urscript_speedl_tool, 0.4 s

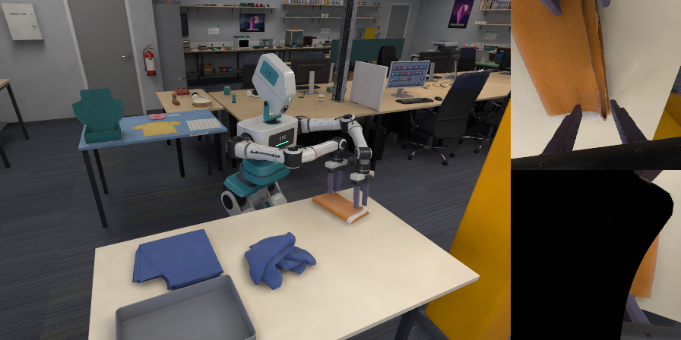R 432 829 1385, 1 99 -14, -81 -7 -58, 56. L 529 828 1244, 3 97 -22, 81 11 57, 56. Base. Camera 1635, 0 46 89, 100 -1 0

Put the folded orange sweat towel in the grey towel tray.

speedl(in_tool([0.000, 0.000, 0.002, 0.00, 0.00, 0.00]), a=5) # right
rq_move(144) # right
speedl(in_tool([0.003, 0.000, 0.003, 0.00, 0.00, 0.00]), a=5) # left
rq_move(144) # left
set_base([0.000, 0.000, 0.000])
